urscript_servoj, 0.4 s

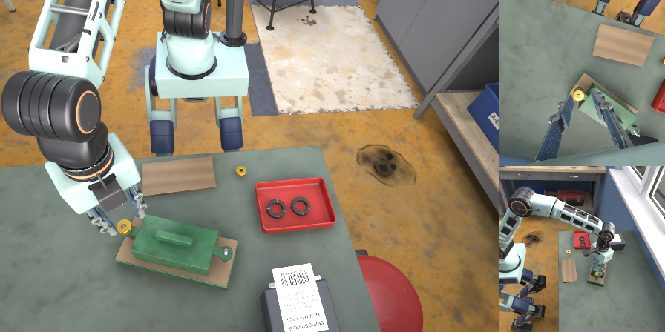R joints 14 28 0 82 0 70 135, 552 -132 130, 0 0 -100, -52 86 0, 42. Torso joints 238. Base. Camera 798 14 660, -53 15 -84, 13 99 9
servoj([0.2477, 0.4842, 0.0026, 1.4303, -0.0053, 1.2300, 2.3562])
rq_move(177)
set_torso([0.238])
set_base([0.000, 0.000, 0.0000])

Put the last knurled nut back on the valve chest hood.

servoj([0.2783, 0.3782, 0.1376, 1.5941, -0.0599, 1.1712, 1.7448])
set_base([0.000, 0.000, -0.0001])
